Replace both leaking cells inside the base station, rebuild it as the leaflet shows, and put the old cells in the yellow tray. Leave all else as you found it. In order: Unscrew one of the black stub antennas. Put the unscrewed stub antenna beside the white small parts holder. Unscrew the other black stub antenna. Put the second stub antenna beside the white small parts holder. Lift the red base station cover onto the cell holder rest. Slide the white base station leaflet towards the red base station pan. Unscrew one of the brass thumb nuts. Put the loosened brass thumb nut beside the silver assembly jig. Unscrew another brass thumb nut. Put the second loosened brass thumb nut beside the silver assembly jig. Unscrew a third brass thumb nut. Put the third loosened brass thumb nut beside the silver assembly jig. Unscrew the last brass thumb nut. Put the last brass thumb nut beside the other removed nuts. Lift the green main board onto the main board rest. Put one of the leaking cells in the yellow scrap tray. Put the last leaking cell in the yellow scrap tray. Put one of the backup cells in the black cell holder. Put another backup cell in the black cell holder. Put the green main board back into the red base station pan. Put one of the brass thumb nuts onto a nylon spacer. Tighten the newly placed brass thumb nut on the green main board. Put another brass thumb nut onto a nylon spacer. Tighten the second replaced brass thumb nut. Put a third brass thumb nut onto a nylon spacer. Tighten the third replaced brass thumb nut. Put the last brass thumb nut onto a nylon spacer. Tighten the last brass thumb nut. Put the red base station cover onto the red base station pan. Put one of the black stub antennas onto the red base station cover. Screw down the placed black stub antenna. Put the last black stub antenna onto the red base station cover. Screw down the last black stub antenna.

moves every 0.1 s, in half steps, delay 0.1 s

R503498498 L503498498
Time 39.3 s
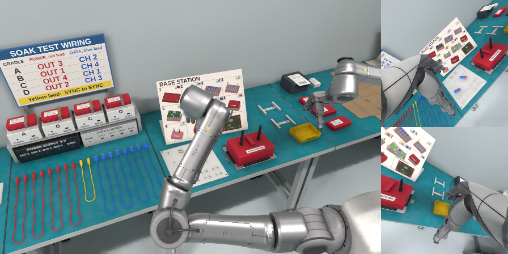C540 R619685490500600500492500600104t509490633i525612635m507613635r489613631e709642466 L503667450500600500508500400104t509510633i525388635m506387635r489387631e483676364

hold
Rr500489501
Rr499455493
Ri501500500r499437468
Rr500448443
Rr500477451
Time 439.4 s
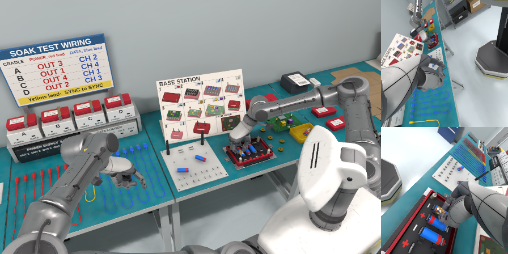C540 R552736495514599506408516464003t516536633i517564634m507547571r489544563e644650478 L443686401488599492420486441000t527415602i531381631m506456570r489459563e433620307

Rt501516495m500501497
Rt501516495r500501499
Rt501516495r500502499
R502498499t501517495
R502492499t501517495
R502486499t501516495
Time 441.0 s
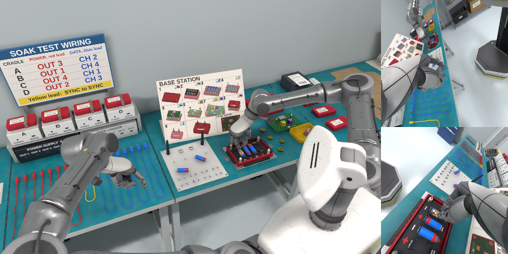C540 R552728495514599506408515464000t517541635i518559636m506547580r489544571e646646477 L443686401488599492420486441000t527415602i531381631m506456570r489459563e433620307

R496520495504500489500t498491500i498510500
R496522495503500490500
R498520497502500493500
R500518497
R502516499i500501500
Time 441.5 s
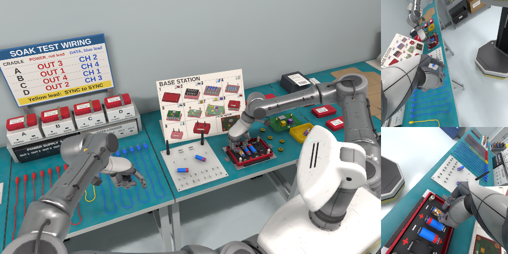C540 R552733495521597508409523464009t516533634i516568636m506548580r489544571e642648479 L443686401488599492420486441000t527415602i531381631m506456570r489459563e433620307

R502514499
R502512499
R502506499
hold
hold
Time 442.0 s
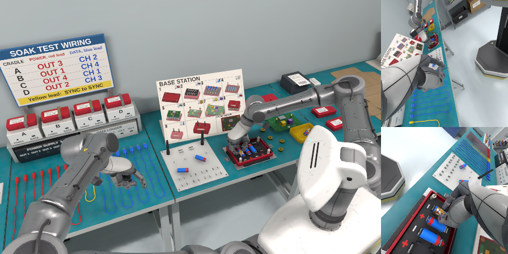C540 R552736494521597508409523464009t516532634i517567635m506548580r489544571e641649479 L443686401488599492420486441000t527415602i531381631m506456570r489459563e433620307

Ri500499500
Ri500496500
hold
R504500499i500496500
Ri500496500
R504498499t501508498i501495498m500500499r500500499
R504494499t501515496i502488495m500500496r500500497
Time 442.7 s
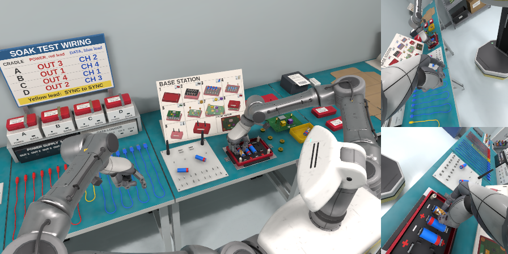C540 R552736494521597508409523464007t516532634i517563636m506547580r489544571e641649479 L443686401488599492420486441000t527415602i531381631m506456570r489459563e433620307

R503488500t502521493i503482492
R502482499t501519494m500500497r500500497
R502482499t501519494m500500497r500500497
R502482499t501511496i502490496m500500497r500500497
R502480499t500505498i501495498m500500497r500500497
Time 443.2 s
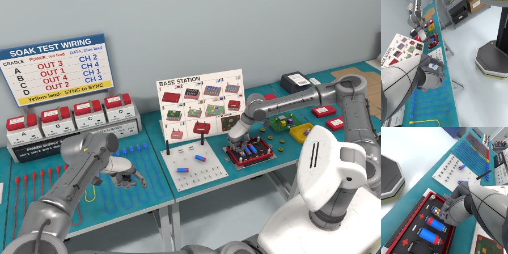C540 R552734495521597508409523464000t518544632i518555632m507548575r489544567e642648479 L443686401488599492420486441000t527415602i531381631m506456570r489459563e433620307

R502474499t499493503i499509504m500499506r500500506
R502476499t499496503i499505503
Rt500499502i499502502r500500505
Rt501504500i500496500
R502498499t501505500i500495500
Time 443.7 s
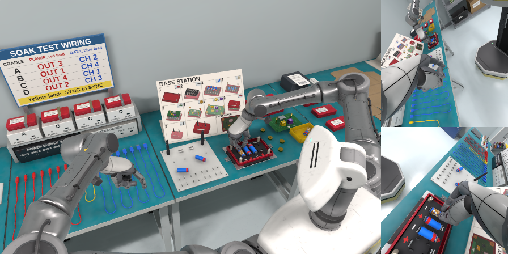C540 R552729495521597508409523464000t517540634i517560636m507547580r489544571e643646478 L443686401488599492420486441000t527415602i531381631m506456570r489459563e433620307

R502502499t500497500i500504500
R502512499499500506500t499492500i499509500
R503520498497500510500t499490500i499511500
R504522499496500508500
R503520500
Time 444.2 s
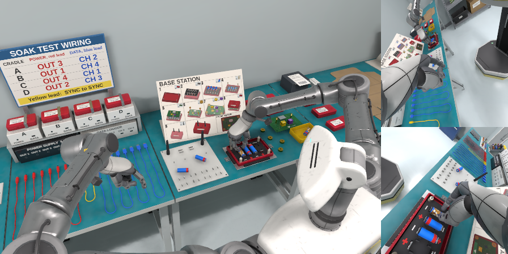C540 R552732495517598507409519464006t516534634i517567636m507547580r489544571e644649478 L443686401488599492420486441000t527415602i531381631m506456570r489459563e433620307

R502518499
R500514497
R500514497
R502512499
R502508499
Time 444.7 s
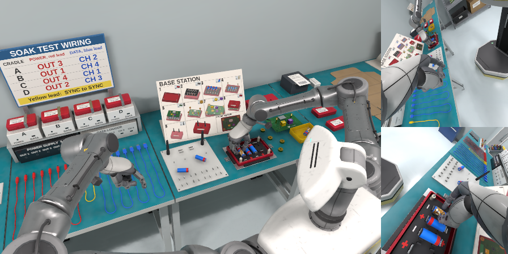C540 R552736495517598506408518464009t516532634i517568636m507547580r489544571e644651479 L443686401488599492420486441000t527415602i531381631m506456570r489459563e433620307

hold
Ri499502500
hold
hold
Ri499503500
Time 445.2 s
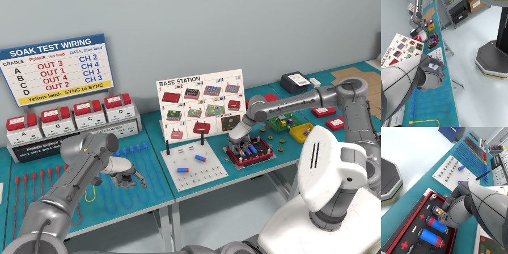C540 R552736494516598506408518464009t515532634i517567635m507547580r489544571e644651479 L443686401488599492420486441000t527415602i531381631m506456570r489459563e433620307

Ri500499500
Ri500497500
hold
R504504499i500497500
Ri500497500
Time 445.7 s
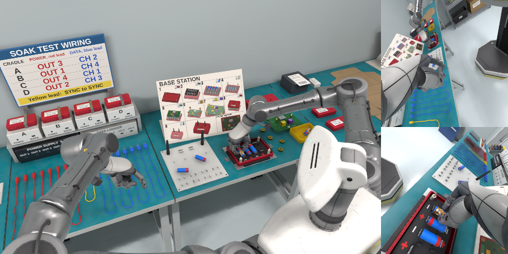C540 R552737495516598506408518464008t516532634i517565635m507547580r489544571e644651479 L443686401488599492420486441000t527415602i531381631m506456570r489459563e433620307

Ri500497500
Ri500496500
Rt500503499i500498499
Rt501508498i501494498m500500497r500500498
Rt501512497i502491496r500500497
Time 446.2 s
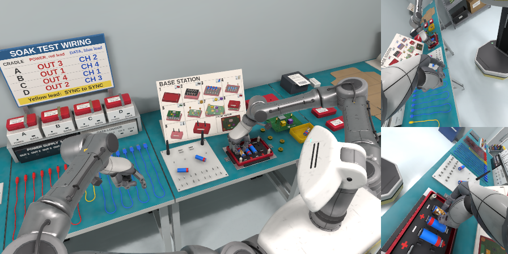C540 R552737495516598506408518464006t516532634i517563635m507547580r489544571e644651479 L443686401488599492420486441000t527415602i531381631m506456570r489459563e433620307

Rt501512497m500500496r500500497
Rt501511497m500500497r500500497
Rt501511497i501491497m500500497r500500497
Rt501511497m500500497r500500497
hold
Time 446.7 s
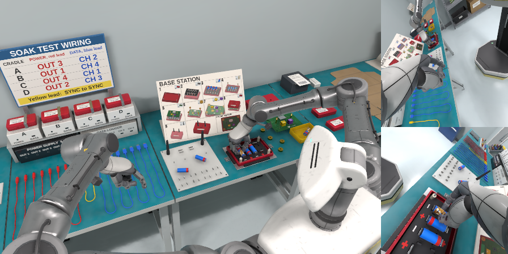C540 R552737495517598506408518464005t516534634i518562635m507547575r489544566e644651479 L443686401488599492420486441000t527415602i531381631m506456570r489459563e433620307

Rt501511497m500500497r500501497
hold
Rt501511497m500500497r500501497
hold
Rt501511497m500500497r500501498
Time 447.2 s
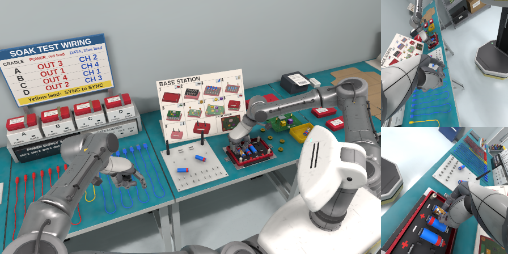C540 R552737495517598506408518464005t516534634i517563635m507548571r489545562e644651479 L443686401488599492420486441000t527415602i531381631m506456570r489459563e433620307

hold
R502500499
R502496499t501511497m500501499r500501500
R502490499
R502484499t501510498i502490497
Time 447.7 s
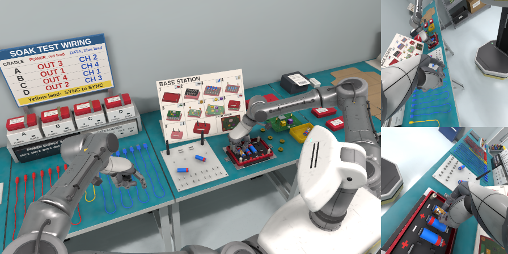C540 R552736495517598506408518464005t516534634i517563635m507548568r489546560e644651479 L443686401488599492420486441000t527415602i531381631m506456570r489459563e433620307

R502482499
R502482499
R502480499
R500476497
R500476497
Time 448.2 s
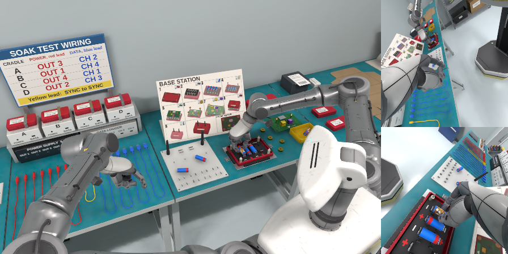C540 R552732495517598506408518464005t516534634i518563635m507549568r489547560e645649478 L443686401488599492420486441000t527415602i531381631m506456570r489459563e433620307

R500484497
hold
hold
R506474501496500511500e514492495
R512448503492502522500e539488485
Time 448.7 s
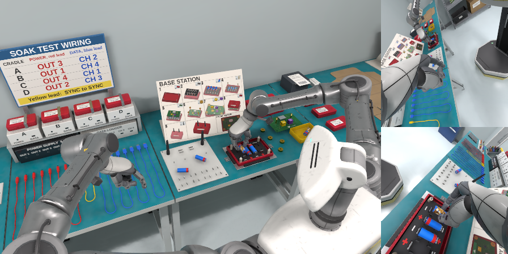C540 R552729494516599506408517464005t516534634i518563635m507549568r489547561e646647477 L443686401488599492420486441000t527415602i531381631m506456570r489459563e433620307

R542442515492514526500e569486472
R574458526493528521500e582484462
R598478538496538511500
R607496544498542504500
R611504545498542501500
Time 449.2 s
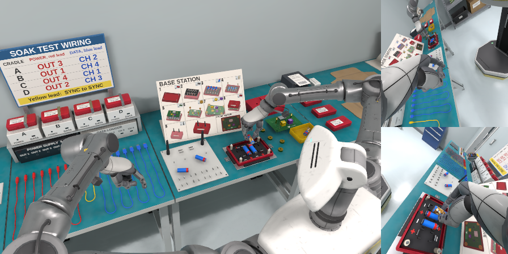C540 R567719501500600500401500483005t516534634i518563635m507549568r489547561e667643466 L443686401488599492420486441000t527415602i531381631m506456570r489459563e433620307

R613504544500544500500
R611504543502544499500
R611504543502544499500
R611502543500542500500
R611504543500542500500
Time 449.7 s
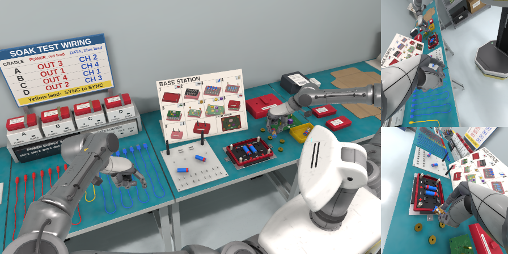C540 R596721512500600500403500523005t516534634i518563635m507549568r489547561e684639452 L443686401488599492420486441000t527415602i531381631m506456570r489459563e433620307

R613504544500544500500
R610504544502544499500
R603510542500540497500
R590520534500536497500
R560540522502524499500
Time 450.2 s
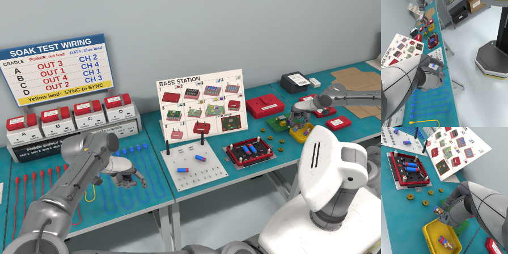C540 R625723524500600499418500557005t516534634i518563635m507549568r489547561e691637443 L443686401488599492420486441000t527415602i531381631m506456570r489459563e433620307

R530558510502512499500
R507560502
R500550500
R500536497e488508517
R499524496
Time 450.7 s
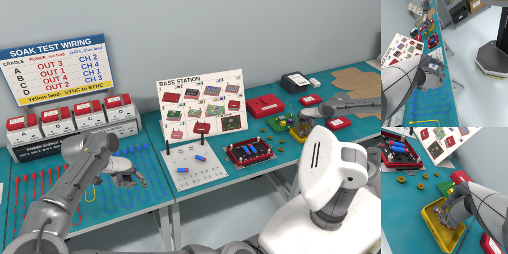C540 R631737526500600499423500564005t516534634i518563635m507549568r489547561e689641447 L443686401488599492420486441000t527415602i531381631m506456570r489459563e433620307

R499508498
hold
hold
hold
hold
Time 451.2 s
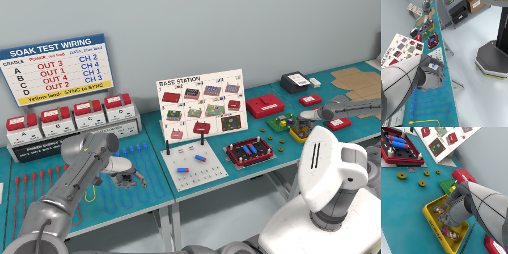C540 R630738526500600500423500564005t516534634i518563635m507549568r489547561e688641448 L443686401488599492420486441000t527415602i531381631m506456570r489459563e433620307

Rt503511497
Rt501505499i500495499
Rt500499500i500499500
R500500497i500501500
Rt500499500
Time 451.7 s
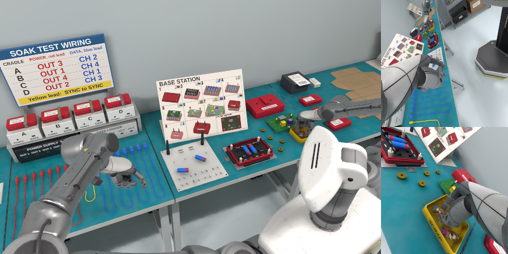C540 R630739526500600500423500564008t516532634i518564636m507549568r489547561e688641448 L443686401488599492420486441000t527415602i531381631m506456570r489459563e433620307

R500484497i500501500
R500458497t500499500i500501500
R500432497t500496500i500504500
R498418497500498500500t499497500i499505500m500498504r500498505
R478420492500490500500t500499500i499505500m500497505r500499506
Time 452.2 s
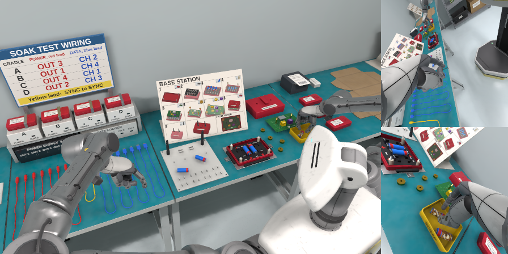C540 R630727526500600500423500564012t515529634i517568635m507548569r489546562e691637443 L443686401488599492420486441000t527415602i531381631m506456570r489459563e433620307

R445438482500478500500m500500506r500499506
R415462472498466501500m500500504r500499505
R397482466498458501500r500498504
R389494462500454500500m500500502r500499503
R387496461500452500500m500500502
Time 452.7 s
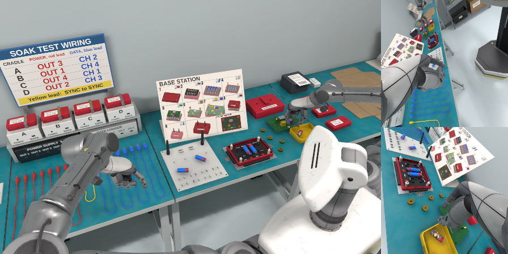C540 R612718520500600500409500542013t515530634i517571636m507546575r489544570e688637446 L443686401488599492420486441000t527415602i531381631m506456570r489459563e433620307

R387496461498454501500m500500502r500500501e447514559
R388496463498454501500m500500502e440512559
R387496461500454500500m500500502
R388496460500454500500m500500502
R389496462498454501500m499501502
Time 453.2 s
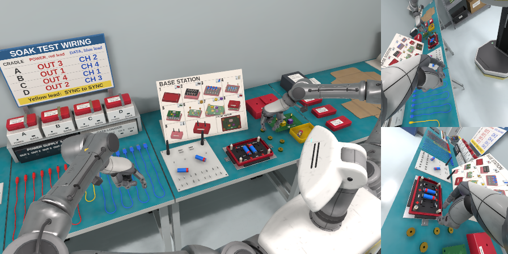C540 R580718510501600501400501496013t515530634i517571636m507546578r489543571e671642463 L443686401488599492420486441000t527415602i531381631m506456570r489459563e433620307

R388496463498454501500
R388496463500454500500e406524555
R388496463500454500500m500500501e398522551
R389496462500454503500e392522546
R388498460500454503500e382524541
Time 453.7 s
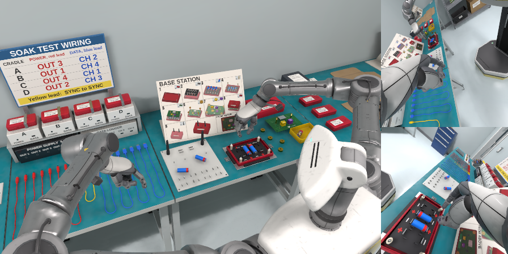C540 R550717501500600500411500455013t515530634i517571636m507547580r489543571e647648477 L443686401488599492420485441000t527415602i531381631m506456570r489459563e433620307

R389496462500454500500e376526533
R388494463500454500500e370528525
R389496462500454500500e361524517
R389496462501454502500e358526506
R399504464501458502500e365526496
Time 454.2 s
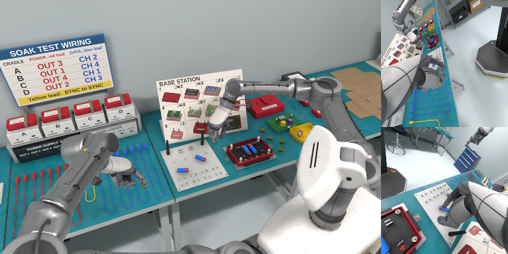C540 R521717492500600499437499422013t515530634i517571636m507547580r489543571e614653483 L443686401488599492420486441000t527415602i531381631m506456570r489459563e433620307

R417516471501464502500e380528489
R444532480502476499500
R473550488502488499500
R494556495501496502500
R503548500
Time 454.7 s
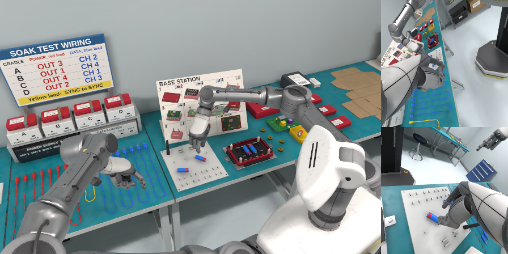C540 R507725487501600499453500412013t515530634i517571636m507547580r489543571e596659481 L443687401488599492420486441000t527415602i531381631m506456570r489459563e433620307

R503530500
hold
hold
R504498499
hold
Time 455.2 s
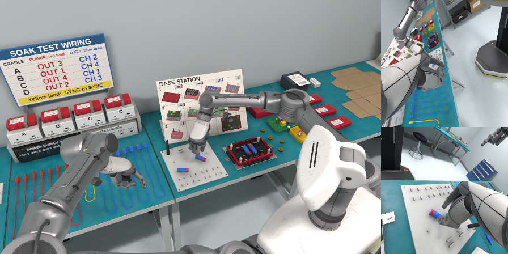C540 R507730487500600500453500412013t515530634i517571636m507547580r489543571e595664481 L443686401488599492420486441000t527415602i531381631m506456570r489459563e433620307

hold
hold
hold
R503512500500498500500
R504526499500496500500
R504530499e482514496
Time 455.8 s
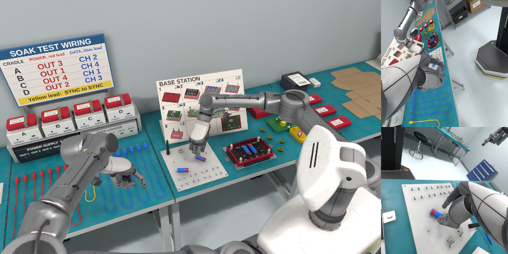C540 R507733488500600500454500411013t515530634i517571636m507547580r489543571e595666481 L443686401488599492420486441000t527415602i531381631m506456570r489459563e433620307

R503524500
R503518500
R503516498
R504510499
R503504500
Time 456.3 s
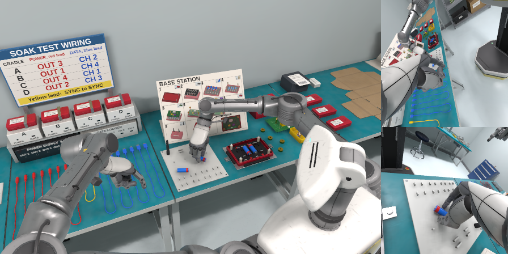C540 R507738488500600500455500411013t515530634i517571636m507547580r489543571e594667480 L443686401488599492420486441000t527415602i531381631m506456570r489459563e433620307

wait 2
R503498498
hold
Rt500502500i499498500
Rt501505500i500495500
Ri500495500
Rt501505500i501494500
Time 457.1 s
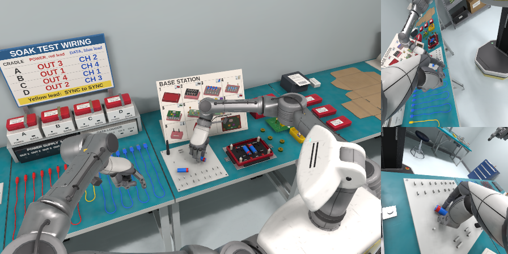C540 R507739488500600500455500411008t516533634i517568636m507547580r489543571e594668480 L443686401488599492420486441000t527415602i531381631m506456570r489459563e433620307

Rt501504500i501494500
Rt500502499i500496499
Rt501508498i501491497m500500498r500500498
Rt501513496i502487495m500500496r500500497
Rt501515495i502487495r500500497
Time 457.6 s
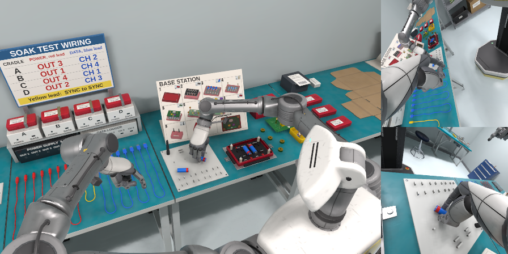C540 R507739488500600500455500411005t516535634i517565636m507547579r489543570e594668480 L443686401488599492420486441000t527415602i531381631m506456570r489459563e433620307

Rt501516495i502486495m500500497r500500497
Rt501516495m500500497r500500497
R502498499500498500500t501515496m500500497r500500497
R502496499t501515496m500500497r500501497
R502490499t501515495m500500497r500501497
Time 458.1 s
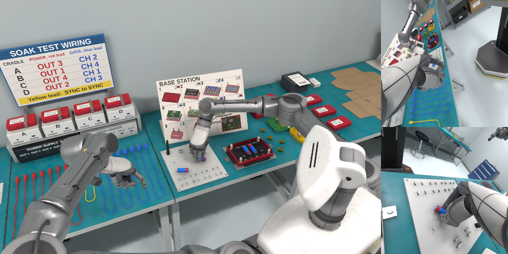C540 R507739488500600500455500411004t516535634i517564635m507547574r489544565e593668480 L443686401488599492420486441000t527415602i531381631m506456570r489459563e433620307

R503484500t501515495m500500497r500501497
R504476499t501515495m500500497
R504470499t501515495m500500497r500501498
R502468499t501515495m500501497
R502472499t501515495r500502499
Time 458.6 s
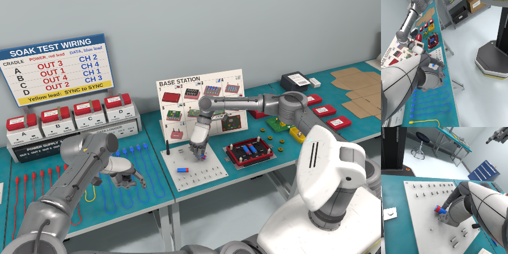C540 R507734488500600500455500411004t516536634i517564635m507548569r489545561e594665480 L443686401488599492420486441000t527415602i531381631m506456570r489459563e433620307

R502484499t501515496
Rt501515496
Rt501515495
R504498499t501515495
R503492498t501515495
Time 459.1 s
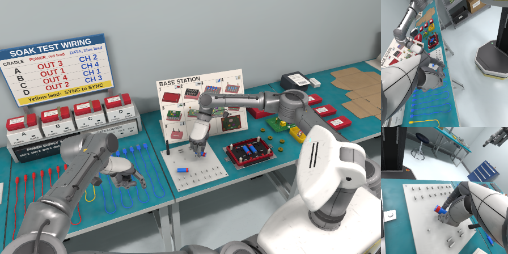C540 R507731488500600500455500411005t516536634i517565635m507549568r489547560e594664481 L443686401488599492420486441000t527415602i531381631m506456570r489459563e433620307

R503472498t501515495
R506448501500502500500t501515495e501470502 Le499500508
R524432504498508501500t501515495e525458506
R545432509498514501500t501515495
R579458517496522505500t501515495
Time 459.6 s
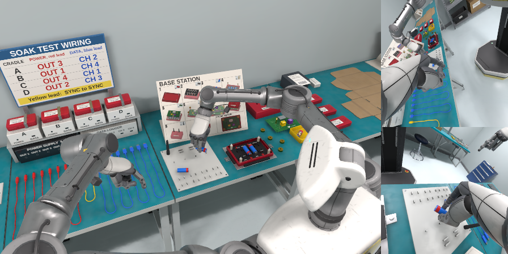C540 R510721488500600500452499412005t516536634i517565635m507549568r489547560e601656482 L443687401488599492420486441000t527415602i531381631m506456570r489459563e433620307

R606486526495532506500t501515495
R622502530492536506500t501515496e640494501
R622502530492536506500t501515496e634490490
R619502527494536505500t501515495e631490480
R619502527494536505500t501515495e626492470
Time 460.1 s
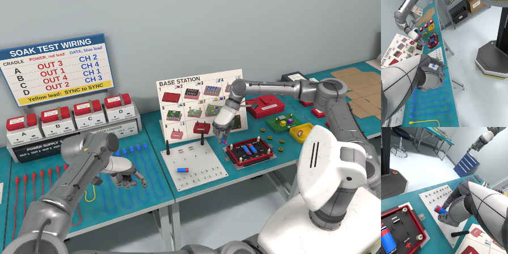C540 R537718495494600496429493430005t516536634i517564635m507549568r489547560e637653481 L443686401488599492420486441000t527415602i531381631m506456570r489459563e433620307

R619502527494536505500t501515495e619492464
R619502527494536505500t501515495e609490458
R614504526494534505500t501515495e597488455
R601510523494530505500t501515495e578488457
R571530516495522504500t501515495
